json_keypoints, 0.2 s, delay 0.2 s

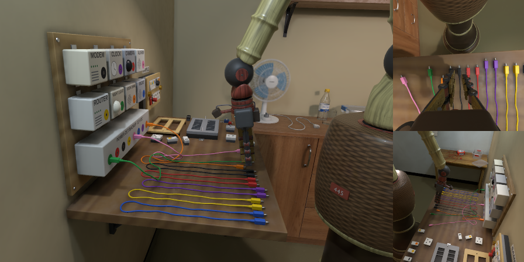R 395 -195 68, -21 2 -98, 48 87 -9, 18. Base. Camera 859 451 405, -38 -87 -31, -92 38 4
{"arm": {"points": [420.5, -197.8, 185.0, 385.7, -211.5, 69.5, 403.8, -178.6, 66.3]}, "base": [0.0, 0.0, 0.000]}

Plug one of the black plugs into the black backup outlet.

{"arm": {"points": [416.5, -195.9, 176.6, 381.5, -209.4, 61.1, 399.7, -176.6, 57.8]}}
